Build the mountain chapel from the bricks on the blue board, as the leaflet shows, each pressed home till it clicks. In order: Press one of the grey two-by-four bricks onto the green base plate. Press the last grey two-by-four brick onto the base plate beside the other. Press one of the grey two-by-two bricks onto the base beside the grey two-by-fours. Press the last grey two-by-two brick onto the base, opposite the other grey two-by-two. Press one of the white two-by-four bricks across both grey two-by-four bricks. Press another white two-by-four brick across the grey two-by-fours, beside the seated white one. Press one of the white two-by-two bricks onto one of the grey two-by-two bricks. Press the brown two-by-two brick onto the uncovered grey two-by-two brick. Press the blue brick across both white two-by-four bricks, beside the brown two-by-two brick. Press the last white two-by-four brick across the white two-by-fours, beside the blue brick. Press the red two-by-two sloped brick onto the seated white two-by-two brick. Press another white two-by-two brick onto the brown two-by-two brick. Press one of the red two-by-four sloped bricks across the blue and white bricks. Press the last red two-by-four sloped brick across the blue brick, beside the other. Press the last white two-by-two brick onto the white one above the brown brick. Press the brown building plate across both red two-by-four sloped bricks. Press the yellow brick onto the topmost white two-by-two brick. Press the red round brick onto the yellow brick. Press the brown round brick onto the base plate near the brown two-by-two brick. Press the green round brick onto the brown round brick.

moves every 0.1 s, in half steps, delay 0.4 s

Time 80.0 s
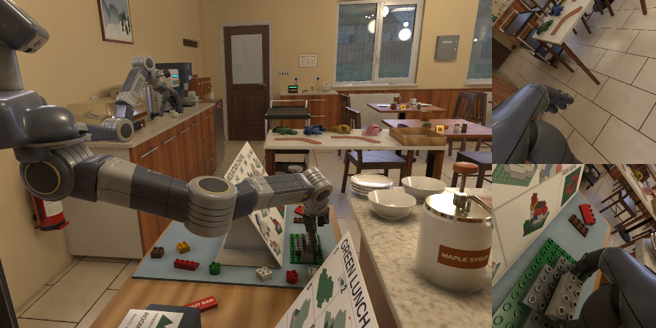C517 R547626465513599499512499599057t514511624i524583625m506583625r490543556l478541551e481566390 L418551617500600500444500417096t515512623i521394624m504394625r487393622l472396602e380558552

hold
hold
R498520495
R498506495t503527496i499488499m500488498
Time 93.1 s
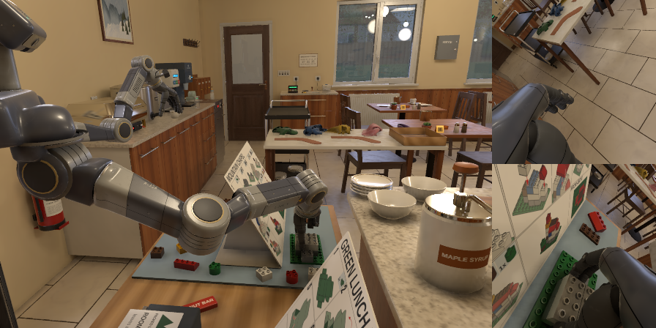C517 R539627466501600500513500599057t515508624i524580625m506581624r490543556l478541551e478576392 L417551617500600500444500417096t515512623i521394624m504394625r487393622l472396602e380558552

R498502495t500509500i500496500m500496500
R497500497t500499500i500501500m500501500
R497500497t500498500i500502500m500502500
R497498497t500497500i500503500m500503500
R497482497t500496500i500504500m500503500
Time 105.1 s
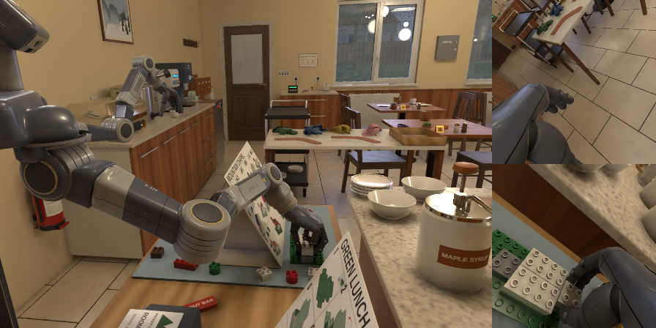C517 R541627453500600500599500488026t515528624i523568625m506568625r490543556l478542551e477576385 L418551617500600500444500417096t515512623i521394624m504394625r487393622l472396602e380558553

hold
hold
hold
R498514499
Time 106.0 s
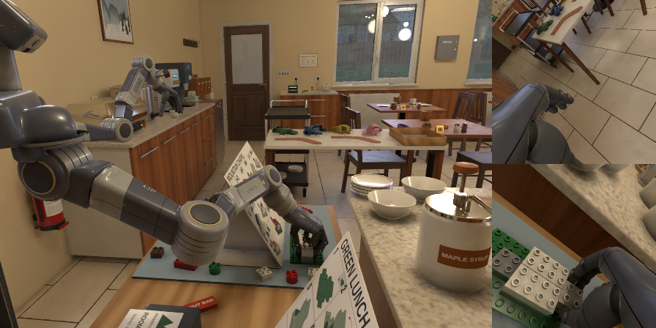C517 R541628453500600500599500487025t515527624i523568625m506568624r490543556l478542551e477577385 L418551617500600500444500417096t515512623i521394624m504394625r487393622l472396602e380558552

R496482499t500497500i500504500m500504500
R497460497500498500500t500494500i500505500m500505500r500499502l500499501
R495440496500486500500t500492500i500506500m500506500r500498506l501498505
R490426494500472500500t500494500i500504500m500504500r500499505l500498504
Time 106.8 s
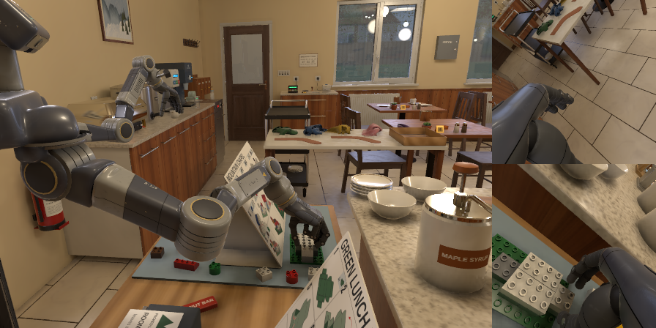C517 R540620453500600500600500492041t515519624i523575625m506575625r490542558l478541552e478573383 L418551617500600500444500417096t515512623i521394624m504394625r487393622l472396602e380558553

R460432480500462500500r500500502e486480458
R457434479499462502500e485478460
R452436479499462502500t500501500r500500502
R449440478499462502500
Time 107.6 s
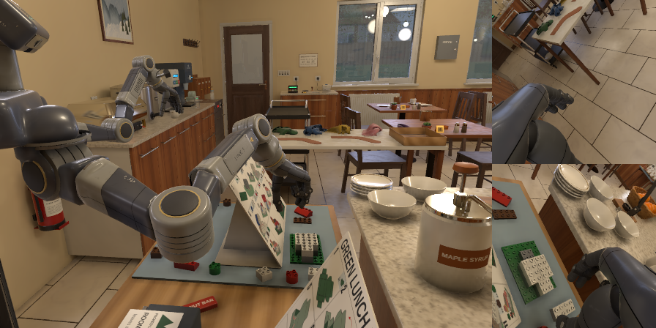C517 R526589446501600499588500547046t515516624i523577625m506577626r490541564l478539559e473561364 L418551617500600500444500417096t515512623i521394624m504394625r487393622l472396602e380558553

R436452484499462502500
R433456485499462502500
R429462490499462502500
R433468491499466502500e496494494
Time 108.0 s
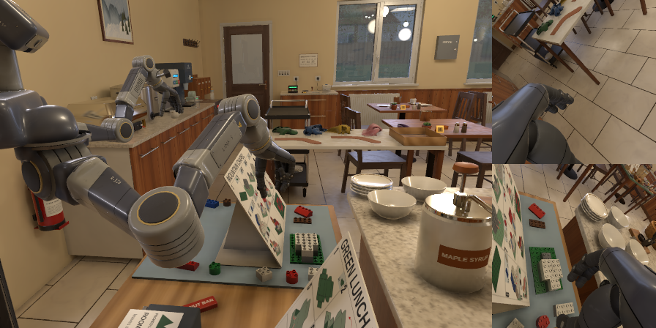C517 R514577441501600499570500571045t515517624i523577625m506577626r490540566l478539559e469558357 L418551617500600500444500417096t515512623i521394624m504394625r487393622l472396602e380558553

R457482494499478502500e497490497
Re500494500
hold
hold
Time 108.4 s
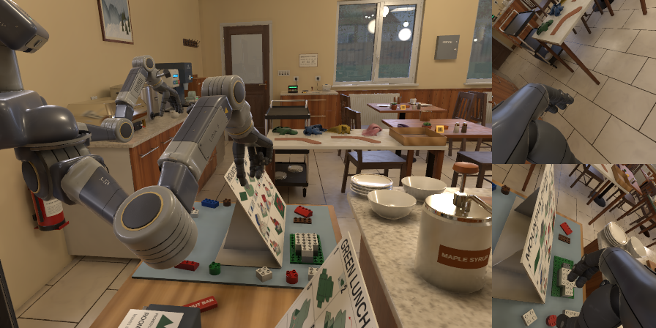C517 R499567438502600498547501588045t515517624i523577625m506577626r490540566l478539559e467557353 L418551617500600500444500417096t515512623i521394624m504394625r487393622l472396602e380558553

R498498499
hold
R479494498500492500500
R449486499500476500500
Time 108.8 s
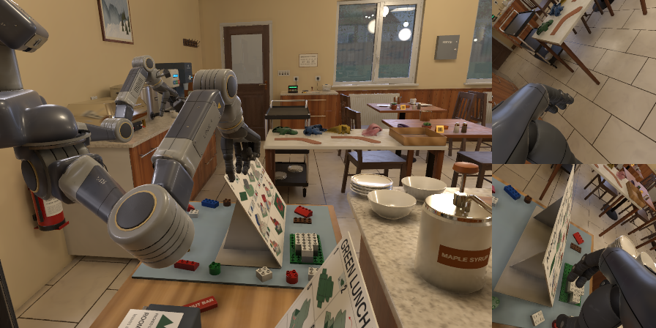C517 R494565438501600498538501593045t515517624i523577625m506577626r490540566l478539559e466556352 L418551617500600500444500417096t515512623i521394624m504394625r487393622l472396602e380558552

R427484500500466500500
R418488502499462502500
R416494506499460502500
R420500508499460502500
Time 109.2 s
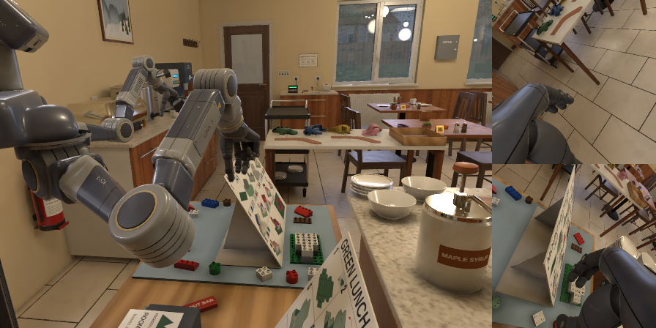C517 R492564438501600498535502594045t515517624i523577625m506577626r490540566l478539559e466556352 L418551617500600500444500417096t515512623i521394624m504394625r487393622l472396602e380558552

R421508510499462502500e509506514
R420512512499462502500
R420518512499462502500
R423524515501462503500
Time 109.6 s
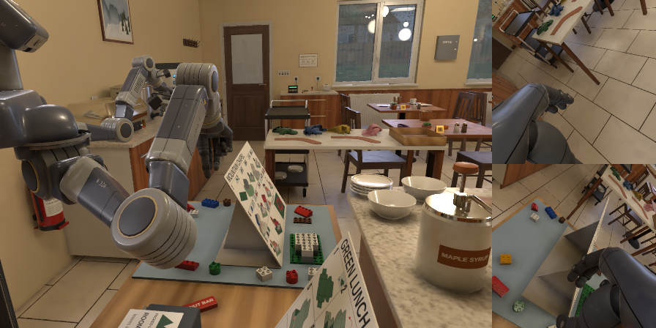C517 R473562439501600498504502600045t515517624i523577625m506577626r490540566l478539559e467559354 L418551617500600500444500417096t515512623i521394624m504394625r487393622l472396602e380558552

R429532517501462503500
R434538520499462502500
R442546523500462500500e515526538
R449554527502462501500e512534537
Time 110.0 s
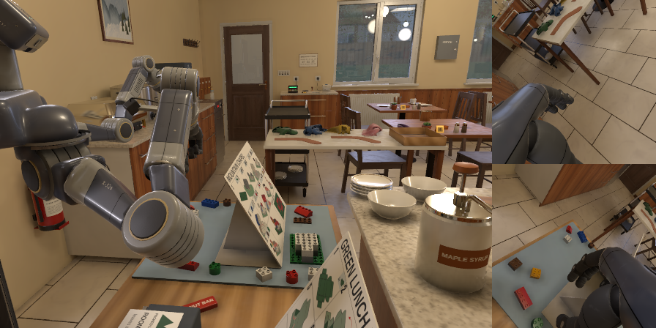C517 R456565441501600498475502597045t515517624i523577625m506577626r490540566l478539559e470562359 L418551617500600500444500417096t515512623i521394624m504394625r487393622l472396602e380558552

R457560528501462503500
R464562531501462503500
R472564532502462501500
R477566532502462501500
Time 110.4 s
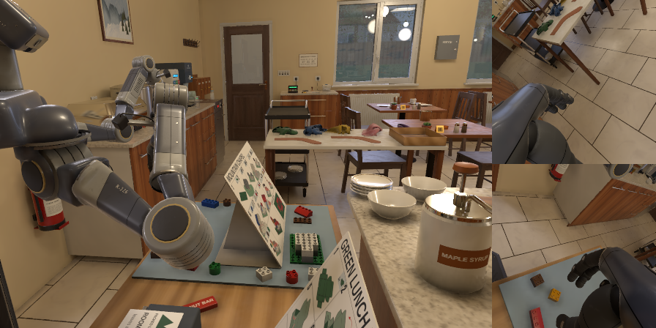C517 R444573446501600498451503587045t515517624i523577625m506577626r490540566l478539559e473566365 L418551617500600500444500417096t515512623i521394624m504394625r487393622l472396602e380558552

R480568531502464501500e499532540
R484570530502464501500e499526536
R487572529503462499500
R488572525503462499500
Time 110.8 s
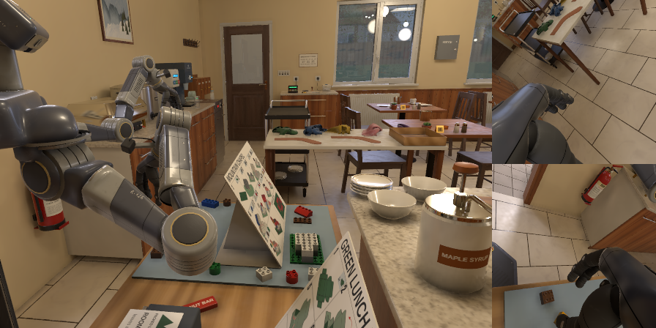C517 R436588453500600499428501569045t515517624i523577625m506577626r490540566l478539559e474576375 L418551617500600500444500417096t515512623i521394624m504394625r487393622l472396602e380558553

R491572522500462500500
R493572517500462500500
R496568511502466501500
R497558507502472501500e497510520
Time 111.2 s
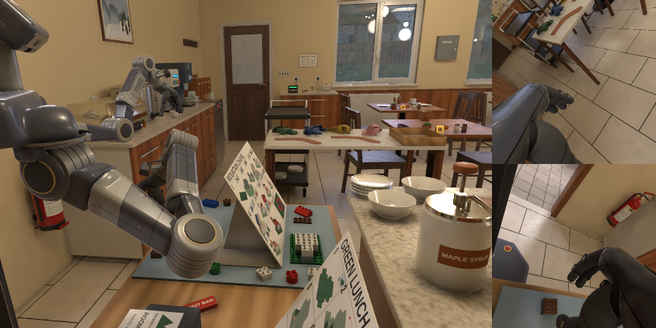C517 R432606461500600499409500542045t515517624i523577625m506577626r490540566l478539559e473584386 L418551617500600500444500417096t515512623i521394624m504394625r487393622l472396602e380558553

R497542503501480498500
R498528499501488498500
R499516497502494501500
R499506497
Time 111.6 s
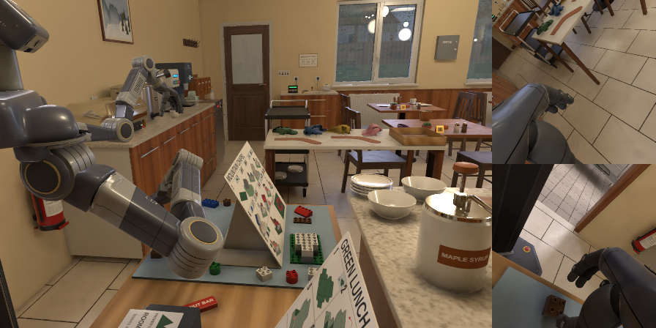C517 R431620465500600499402500519045t515517624i523577625m506577626r490540566l478539559e472588391 L418551618500600500444500417096t515512623i521394624m504394625r487393622l472396602e380558553

R501500498500500500500
hold
hold
hold
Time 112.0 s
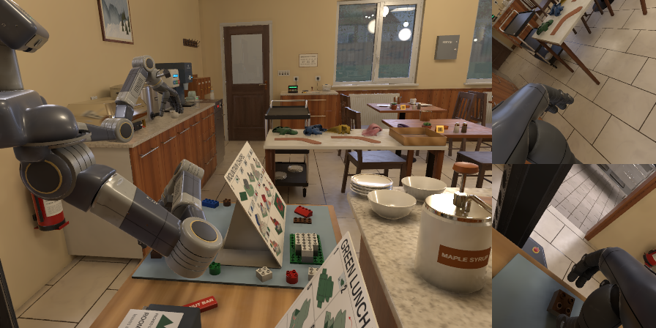C517 R431627465500600500400500507045t515517624i523577625m506577626r490540566l478539559e472589393 L418551618500600500444500417096t515512623i521394624m504394625r487393622l472396602e380558552

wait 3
R500502500
R501506503500498500500
R499516502
R498524499t500503500i500497501m500497500
R500524500t501506499i500498500m500496499
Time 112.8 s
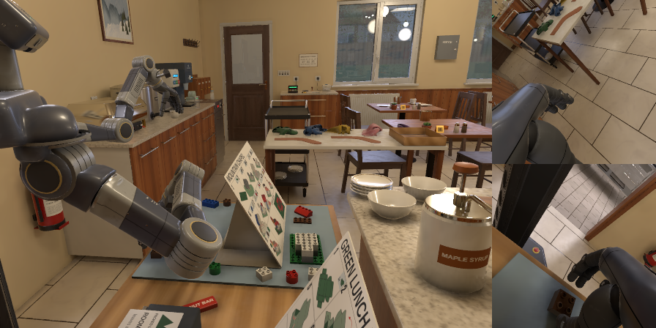C517 R431627465500600500400500508045t515517624i523577625m506577626r490540566l478539559e472589394 L418551618500600500444500417096t515512623i521394624m504394625r487393622l472396602e380558553

R501520498t500503500i500498500m500496500
R499512497t500510500i500491500m500490500
R499506497t500510500i500489500m500488500
Rt500511500i500488500m500492500
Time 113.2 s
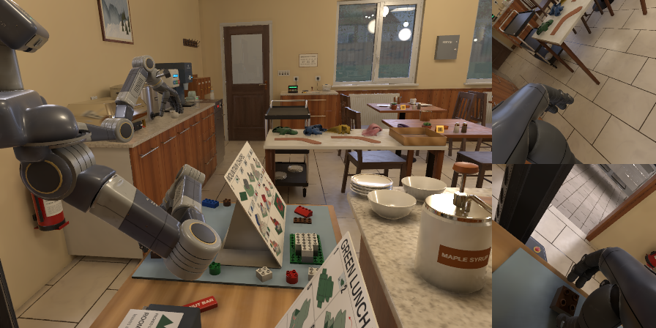C517 R431632466500600500400500507041t515519624i523575626m506574625r490540566l478539559e471591394 L418551618500600500444500417096t515512623i521394624m504394625r487393622l472396602e380558553

Rt501505498i500499499m500497498
Rt502518495i499494498m500492496r500501498l501500498
Rt503530489i498489495m499486493r500500497
Rt503531488i498486495m499485493l501500497
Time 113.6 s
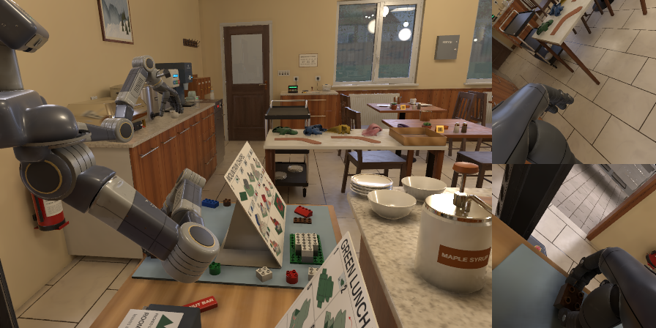C517 R431633466500600500400500507028t515524625i524567626m506567626r490540566l478539559e470592394 L418551618500600500444500417096t515512623i521394624m504394625r487393622l472396602e380558553

Rt503532488i498484495m499483493r500500497
Rt503531488r500500497l501500497e511484500
Re525462501
Rr500500497l500500498e533448502
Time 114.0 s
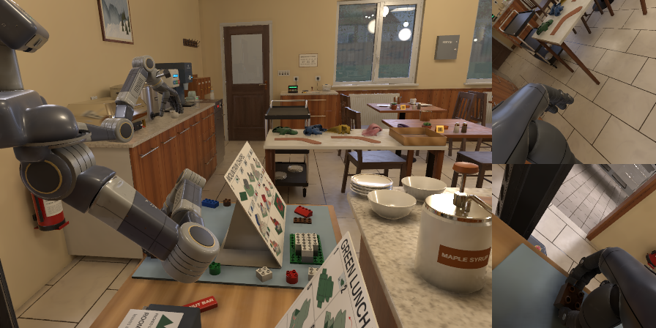C517 R431634466500600500400500507026t515526624i523568625m506567625r490540564l479539557e470592394 L418551618500600500444500417096t515512623i521394624m504394625r487393622l472396602e380558552

Rl500500498e533442504
Re529442507
Rr499501498l500501498e523450507
hold
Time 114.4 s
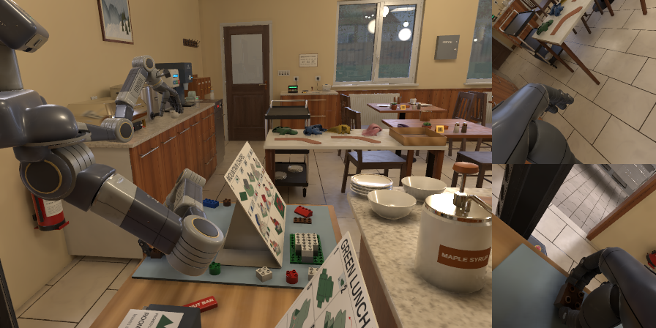C517 R431634466500600500400500507026t515527624i523568625m506567625r491540561l480539554e473588394 L418551617500600500444500417096t515512623i521394624m504394625r487393622l472396602e380558552

hold
Rt502531488r500501499l500501499
hold
hold
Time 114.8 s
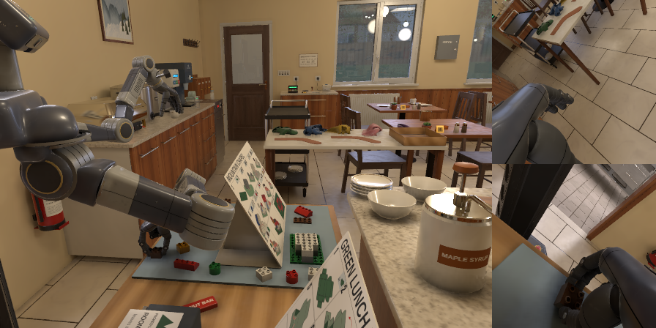C517 R431634466500600499400500507026t515527624i523568625m506567625r490541558l479540552e479576395 L418551618500600500444500417096t515512623i521394624m504394625r487393622l472396602e380558553

R499484497501502498500r500501499l500501500
R502466494501506498500
R511452483503518499500e504476463
R520444471503532499500e499472435
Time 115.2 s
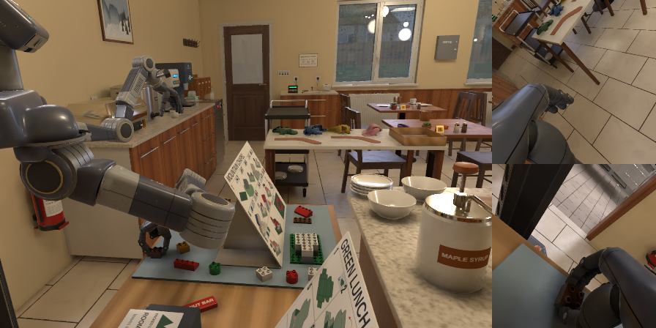C517 R431634466500600500400500507026t515527624i523567625m506567625r490542557l478541551e479575395 L418551618500600500444500417096t515512623i521394624m504394625r487393622l472396602e380558553

R527444463503538497500e492472420
R531448458504538495500e484474414
R534450457506536496500e475478411
R536454458506536496500e467478412
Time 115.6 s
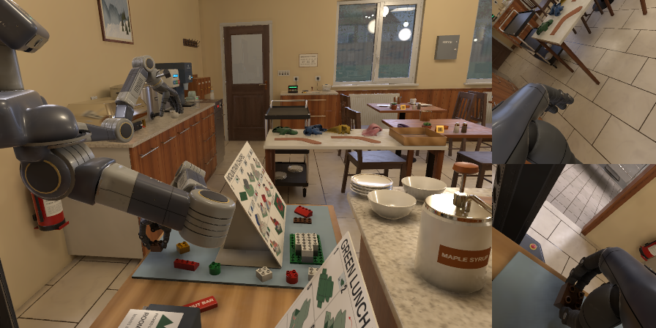C517 R433626464501600501401501517026t515527624i523567625m506567625r490542556l478542551e480572391 L418551618500600500444500417096t515512623i521394624m504394625r487393622l472396602e380558553

R538458457506538496500e460480416
R540458458506538496500e454482420
R543460456506536496500e448486424
R544464457508536497500e442490433
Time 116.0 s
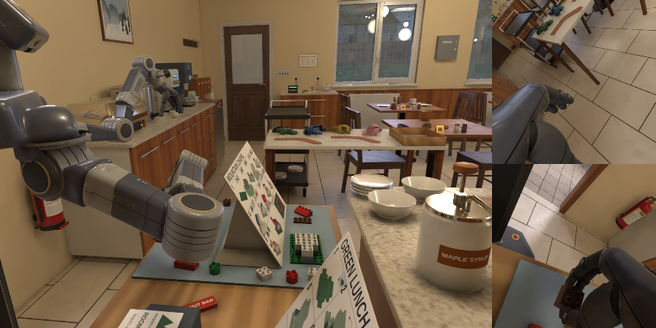C517 R440614455505600504410503544025t515527624i523567625m506567625r490542556l478542551e476566372 L418551617500600500444500417096t515512623i521394624m504394625r487393622l472396602e380558553

R548468459507538498500e440494438
R552472460507538498500e442496450
R557478464507536498500e446500456
R560482467507536498500
